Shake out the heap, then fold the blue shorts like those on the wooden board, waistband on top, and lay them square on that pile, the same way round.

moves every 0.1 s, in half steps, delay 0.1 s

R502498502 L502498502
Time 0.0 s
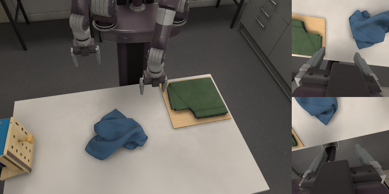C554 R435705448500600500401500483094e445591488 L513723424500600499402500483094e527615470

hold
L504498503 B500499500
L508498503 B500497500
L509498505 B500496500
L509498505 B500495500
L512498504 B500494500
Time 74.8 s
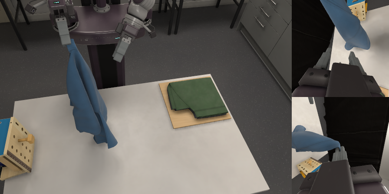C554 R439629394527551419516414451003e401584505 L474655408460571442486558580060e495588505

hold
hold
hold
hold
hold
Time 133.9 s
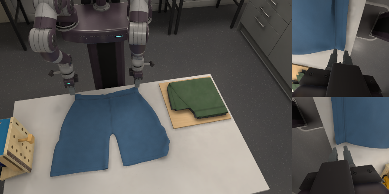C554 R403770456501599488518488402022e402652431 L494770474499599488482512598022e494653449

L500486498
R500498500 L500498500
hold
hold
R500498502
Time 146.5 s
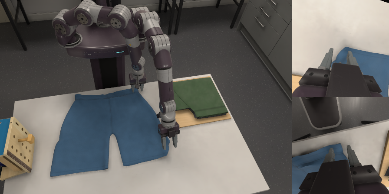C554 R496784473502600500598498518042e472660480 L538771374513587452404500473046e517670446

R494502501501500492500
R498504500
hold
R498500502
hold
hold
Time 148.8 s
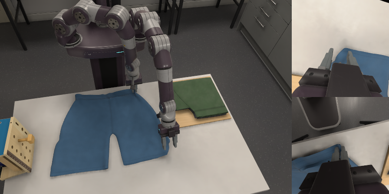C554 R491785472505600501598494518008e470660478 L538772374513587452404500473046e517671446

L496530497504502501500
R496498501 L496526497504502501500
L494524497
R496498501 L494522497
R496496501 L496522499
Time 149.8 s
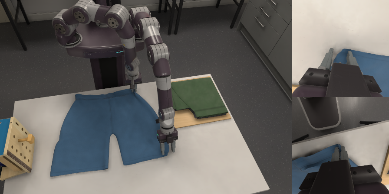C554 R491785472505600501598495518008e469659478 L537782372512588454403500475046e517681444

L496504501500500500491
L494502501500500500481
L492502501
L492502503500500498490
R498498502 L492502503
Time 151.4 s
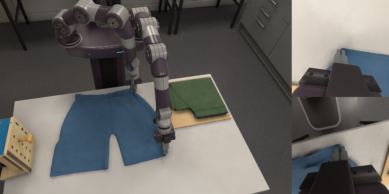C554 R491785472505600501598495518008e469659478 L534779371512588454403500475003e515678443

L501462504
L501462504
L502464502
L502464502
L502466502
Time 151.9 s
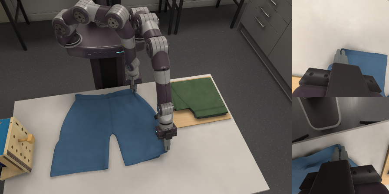C554 R491785472505600501598495518008e469659478 L534769372512588454403500475003e515670445

L500478502
L500490502
hold
hold
hold
R496492501 L496484501
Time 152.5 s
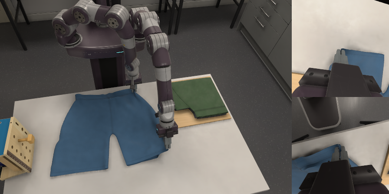C554 R491785472505600501598495518008e469659478 L535768372512588454403500475003e515668446

R496486499 L494472503500502500500
R494486499 L492468503
R494486499 L492468503
R494484499 L492468503
R494484499 L492466503
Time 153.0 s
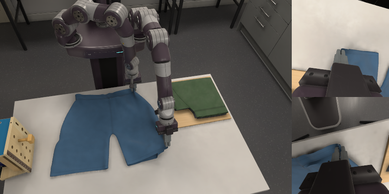C554 R490781472505600501598495518008e468656478 L533759373511588454403500476003e514661447

R494486499 L492466503500502498500
R494486499 L492468503
R494484499 L492468501
R496486499 L492470503
R498490502 L494480501
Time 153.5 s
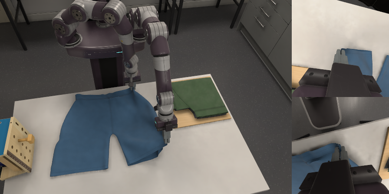C554 R489777471505600501598495518008e466652478 L531751373511588454403500476003e512655449

R498496502 L498492502
hold
hold
hold
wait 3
R486484500500498502500 L480488497500502502500
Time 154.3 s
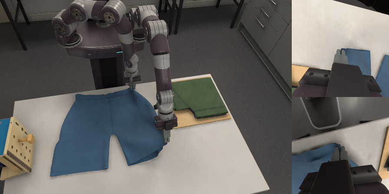C554 R489777471505600501598495518008e466652478 L531751373511588454403500476003e512654450

R476470497500494502500 L460478494499502504500
R472464496500494502500 L452474493497500504500
R472466496499494504500 L452476493497500504500
R472466496 L454476494499500504500
R475464494499494504500 L452476493499500506500
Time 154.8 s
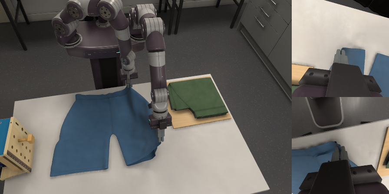C554 R483769470503600501597497523008e461644477 L522746371508588453403497477003e507651450

R474464496499494504500 L452476493
R472466496497494504500 L453474491497500504500
R470466496497494504500 L454474494497500506500
R474468496499496504500 L456476494
R484480498 L472484496
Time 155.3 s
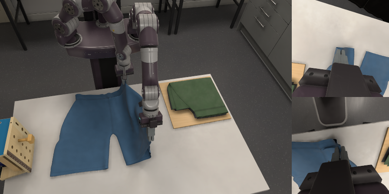C554 R476759468500600500596500528008e454635478 L509740369505588452403492477003e501647451

hold
R500498502 L500498502500500502500
hold
hold
L498498502
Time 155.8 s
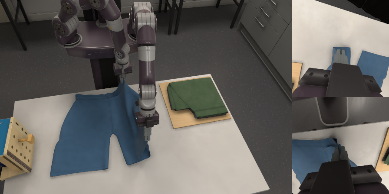C554 R475758468500600500596500528008e454635478 L508739368504588452403491477003e501647451

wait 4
R498498502
B500499498
B502492489
B504481472
B505469456
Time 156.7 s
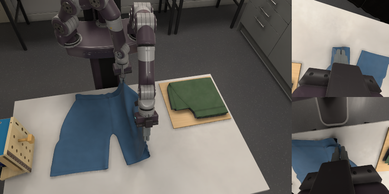C554 R471758466499600500597501524008e448635476 L499739365501588452402491481003e494647448

B506460444
B507456438
B507457438
R503498505500498500500 B506463445
B505472459
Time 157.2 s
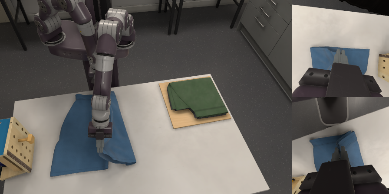C554 R437758456500600500600500505008e417635471 L445739351493588453400492500003e455647433

B503484477
hold
hold
hold
hold
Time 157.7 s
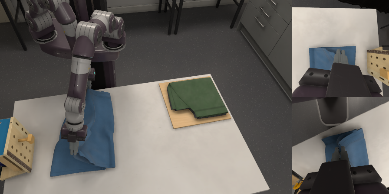C554 R429758455500600500600500499008e411635470 L431739350489588453401491506003e448647431

hold
hold
hold
hold
hold
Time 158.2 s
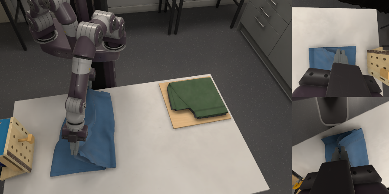C554 R429758455500600500600500499008e411635470 L430739350490588453401491506003e448647431

hold
hold
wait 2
R485508504500498500500 L482514499500500502500
R473516506500496500500 L464532497
R467520507500494500500 L458540496499500504500
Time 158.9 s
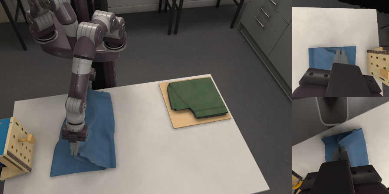C554 R426760455500600500600500501008e410636469 L427743349489588453401491506003e446650430

R467518505500494500500 L460538496
R471518506500494500500 L464538497497498504500
R475518507498494500500 L466536497497498506500
R477520507498494500500 L470536498
R479520505500494500500 L474538498499500504500
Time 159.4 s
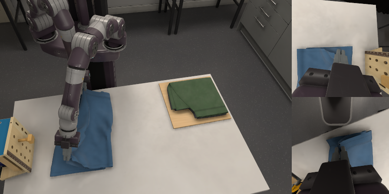C554 R419766456500600500600500507008e409639465 L418754348486587452401487505003e441660427

R484518502 L474538498499500504500
R486518502500496500500 L476536499
R486518502500494500500e490520497 L480536499498500502500e493518495
R486518502 L482536499498500502500
R488518502500496500500e485520504 L480536499500500502500e493520495
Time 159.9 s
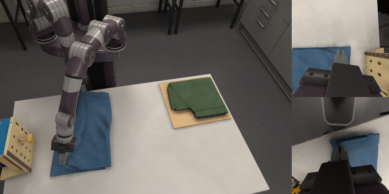C554 R415771456500600500599500511008e408644463 L412763347485586452401485504003e438669424

R490518503500494500500 L480534497499500504500
R490518503 L484536498
R492518503500496500500 L486536498
R494518501500494500500 L490534499498498502500
R496516501 L492532499
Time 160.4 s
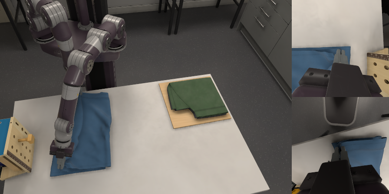C554 R412776456500600501599500515008e408649461 L408774346483586452402483504003e435679422

R498510502498498500500 L494520501
Re483508522 Le503520506
L500496502500500502500
Le503510505
Re501500496 Le503512506
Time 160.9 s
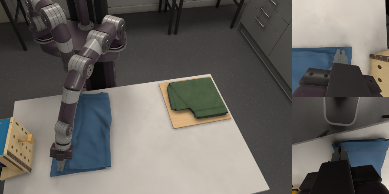C554 R412778456500600500599500516008e405651464 L407777345482586451402482504003e435682422

hold
hold
hold
hold
hold
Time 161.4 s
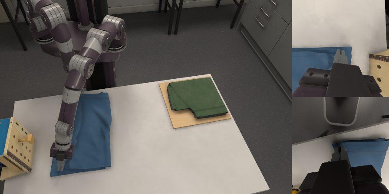C554 R412778456500600500599500516008e406651463 L407777345482586452402482504003e435683423

hold
R502498502
hold
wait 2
R498502502e495506503 L492502501e500500500
R498506500 L486504500498502500500
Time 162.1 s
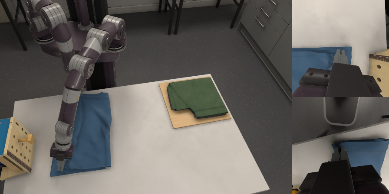C554 R412779456500600500599500516008e405651464 L407778345482586452402482504003e435683423

R496508499 L482506498498502502500
R498506498 L480504497
R498506498 L480504497
R498506500 L484504498498500502500
L490502499
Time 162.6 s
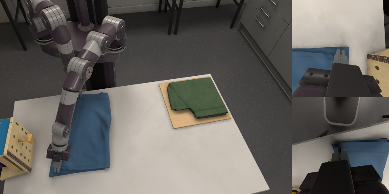C554 R412781455500600500599500516008e405654463 L402779344481585451402481505003e433687423

R500502502
R500500502
hold
R498498502500500500518 L498498502500500500519
R492498501 L496498501
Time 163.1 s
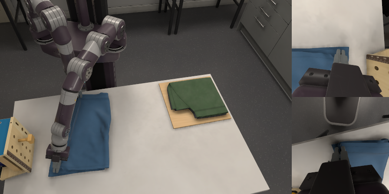C554 R411781455500600500599500516025e405654463 L401779344481585451402480505020e433688423

R486498498 L492498501
R480498497 L488498498
R476498499 L482496498
R472494498 L478488499
R470486496 L480482501
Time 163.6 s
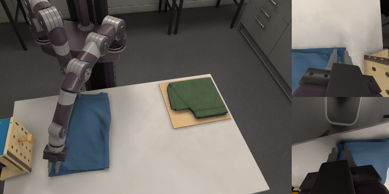C554 R406781454501600500599500516026e401653461 L398779343481585451402481505022e431690424

R470472496 L486466502
R472458496 L493452505
R475440494e471444504 L502436512e500476502
R479432493 L512428518
R489454494 L512450516
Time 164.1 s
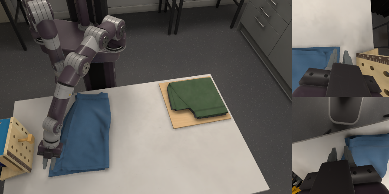C554 R398767452501600499599500516026e393641461 L397764346480584450402480505022e431679427

Re496486499 L505482509e496458485
Re500500500 Le494476483
hold
hold
hold
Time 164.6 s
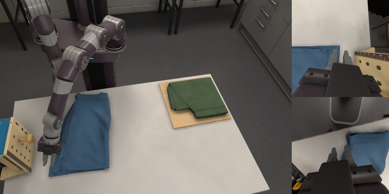C554 R398766452500600500599500516026e393639462 L397763346481585451402480505022e431674426

hold
R500498502 L502496500
hold
hold
hold
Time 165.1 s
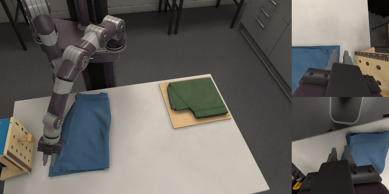C554 R398766452500600500599500516026e393639461 L398763346481585451402480505022e431673426

B500500501
B497500510
B492500526
B487499543
B484499556
B482499562
